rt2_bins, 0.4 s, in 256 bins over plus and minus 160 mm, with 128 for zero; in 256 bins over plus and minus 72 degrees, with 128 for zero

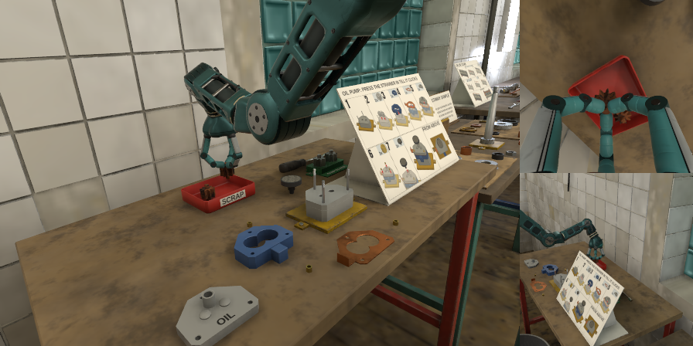R 606 -68 77, -1 0 -100, -54 84 0, 7, tips 0 -12 136, 10 6 136, -11 6 136. Base. Camera -96 353 346, 75 -57 -34, -62 -78 -8

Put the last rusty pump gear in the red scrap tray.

0 128 126 124 128 128 128 255 128 128 128 128 128 128 128 127 127 128 128 128
